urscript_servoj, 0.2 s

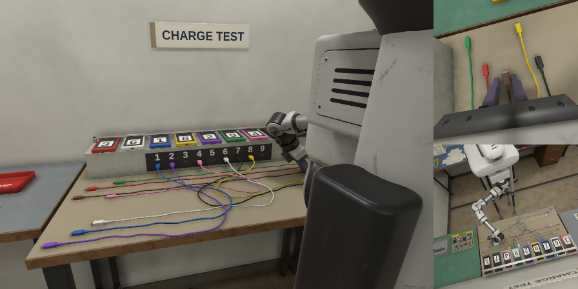R joints 72 97 -105 95 -113 94 124, 699 -360 16, -10 -57 -82, -99 16 0, 25. Torso joints 594. Base. Camera 54 271 410, 87 -36 -33, -38 -92 0
servoj([1.2518, 1.7012, -1.8354, 1.6652, -1.9802, 1.6412, 2.1660])
rq_move(197)
set_torso([0.594])
set_base([0.000, 0.000, 0.0000])

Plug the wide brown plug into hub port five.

servoj([1.2511, 1.7014, -1.8352, 1.6672, -1.9797, 1.6427, 2.1683])
rq_move(255)
